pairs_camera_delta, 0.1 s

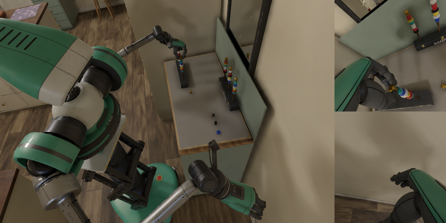R 218 272 652, 14 60 78, 96 9 -25, 96, tips 15 -12 123, 21 106 124, 4 106 125, -13 107 122, -28 104 102. L 80 -330 1285, 13 61 78, -90 40 -15, 9, tips 16 -36 124, 23 -59 126, 6 -60 126, -10 -40 63, -21 -39 57. Base. Camera 1865, -14 -60 -78

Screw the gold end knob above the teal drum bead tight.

R: position x=+1 y=+0 z=+0 | L: position x=+0 y=-1 z=+1 rotation rx=+3.7 ry=+17.2 rz=+21.8 grip=-9 thumb thumb_x=+0 thumb_y=-13 thumb_z=-4 index index_x=-1 index_y=+6 index_z=-2 middle middle_x=+0 middle_y=+9 middle_z=-3 ring ring_x=+0 ring_y=+0 ring_z=-2 little little_x=+1 little_y=-1 little_z=-1 | base forward=+0 left=+0 turn_left=+0.0
